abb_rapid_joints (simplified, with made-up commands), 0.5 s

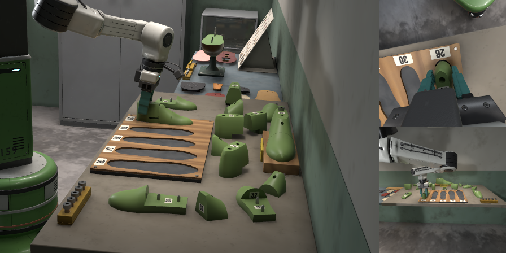R joints 29 82 -115 132 74 -83 -119, 645 154 51, -9 -13 -99, -71 71 -3, 40. Torso joints 473. Base. Camera 2083 -869 566, -73 61 -31, 63 78 5
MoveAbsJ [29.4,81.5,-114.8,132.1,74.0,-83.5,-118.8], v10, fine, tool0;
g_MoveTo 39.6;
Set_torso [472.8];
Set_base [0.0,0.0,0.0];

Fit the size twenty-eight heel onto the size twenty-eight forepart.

MoveAbsJ [29.2,81.1,-115.2,131.6,73.5,-83.4,-118.9], v10, fine, tool0;
g_MoveTo 54.8;
